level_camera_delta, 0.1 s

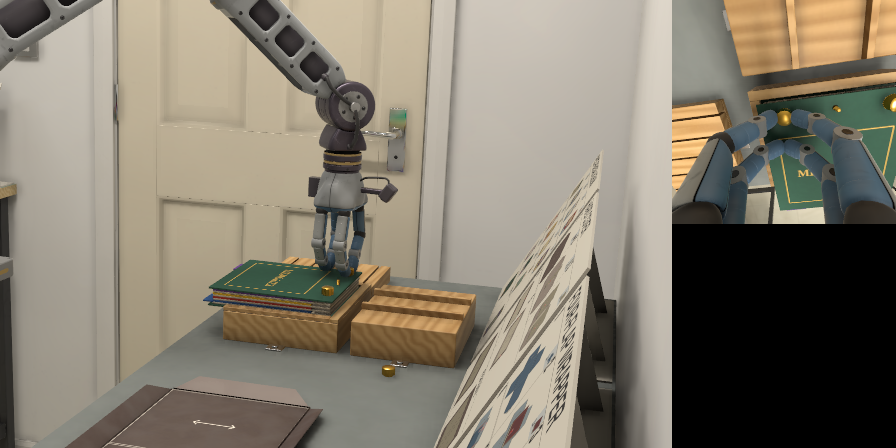R 18 395 1565, 0 100 0, -37 0 -93, 13, tips 18 -14 147, 18 15 147, -18 6 144, -18 -7 144. Camera 1304, 1 21 98, 100 -4 0

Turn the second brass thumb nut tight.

R505500507500558500487t501508497i499490497m500497499r500503499
